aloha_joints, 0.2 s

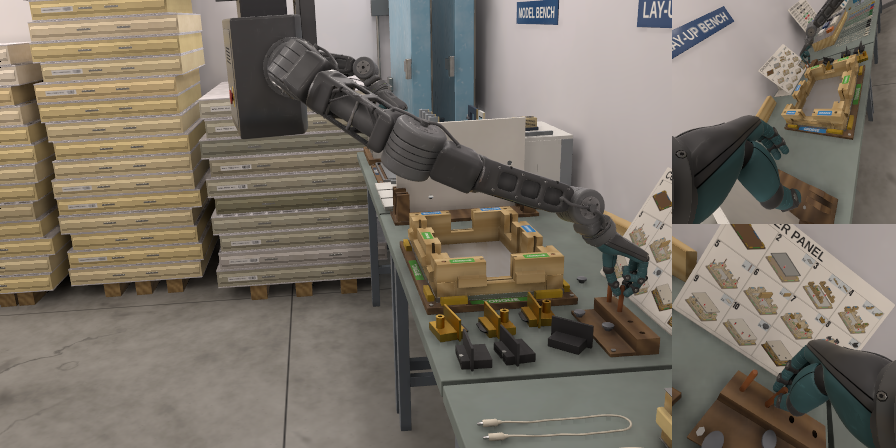R joints 47 53 -63 55 66 -31 15, 637 -527 85, 2 2 -100, 99 -17 1, 2, tips 15 37 125, 24 54 126, 7 54 125, -10 40 62. L joints 68 95 -79 125 101 -45 -28, 412 335 296, 0 0 -100, -64 77 0, 53, tips 15 -13 124, 23 -80 125, 6 -81 126, -10 -40 66. Torso joints 501. Base. Camera -177 -1660 657, 18 94 -30, 98 -21 -6
[1.179, 1.656, -1.384, 2.180, 1.769, -0.791, -0.481, 0.55, 0.015, -0.013, 0.124, 0.023, -0.080, 0.125, 0.006, -0.081, 0.126, -0.010, -0.040, 0.066, 0.813, 0.932, -1.107, 0.967, 1.155, -0.539, 0.262, 0.02, 0.015, 0.037, 0.125, 0.024, 0.054, 0.126, 0.007, 0.054, 0.125, -0.010, 0.040, 0.062, 0.501, 0.000, 0.000, 0.000]

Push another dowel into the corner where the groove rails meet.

[1.179, 1.656, -1.384, 2.180, 1.769, -0.791, -0.480, 0.55, 0.015, -0.012, 0.124, 0.023, -0.080, 0.125, 0.006, -0.080, 0.126, -0.010, -0.040, 0.066, 0.814, 0.937, -1.107, 0.975, 1.153, -0.543, 0.266, 0.00, 0.016, 0.043, 0.123, 0.023, 0.051, 0.124, 0.007, 0.053, 0.125, -0.010, 0.041, 0.060, 0.501, 0.000, 0.000, 0.000]
